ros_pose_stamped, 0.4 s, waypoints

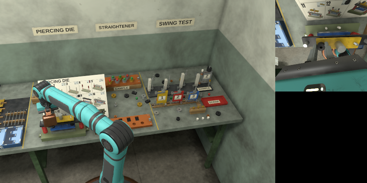R 396 313 154, 0 0 -100, 25 -97 0, 24. Base. Camera -685 -33 1300, 74 -12 -67, -13 -99 3
pose: {position: {x: 0.3961, y: 0.3132, z: 0.1538}, orientation: {x: -0.992, y: -0.126, z: -0.001, w: 0.002}}
gripper: {position: 0.0244}
base: {forward: 0.0000, left: 0.0000, turn_left: 0.000}

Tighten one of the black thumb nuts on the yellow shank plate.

pose: {position: {x: 0.3961, y: 0.3131, z: 0.1507}, orientation: {x: -0.997, y: -0.076, z: -0.002, w: 0.002}}
gripper: {position: 0.0116}
base: {forward: 0.0000, left: -0.0002, turn_left: 0.000}
